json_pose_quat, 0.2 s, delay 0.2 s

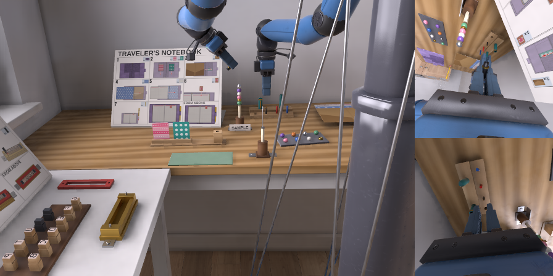R 570 -273 101, 0 0 -100, -81 58 0, 16. L 591 -135 224, -16 -64 -75, 96 -27 3, 10. Base. Camera -484 621 495, 79 -47 -39, -53 -85 -5
{"right": {"position": [0.570, -0.273, 0.101], "rotation": [0.001, -0.458, 0.889, 0.000], "gripper": 0.016}, "left": {"position": [0.591, -0.135, 0.224], "rotation": [0.224, 0.748, 0.562, -0.274], "gripper": 0.010}, "base": [0.000, 0.000, 0.000]}

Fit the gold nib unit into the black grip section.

{"right": {"position": [0.570, -0.274, 0.081]}, "left": {"rotation": [0.223, 0.747, 0.563, -0.274], "gripper": 0.000}}
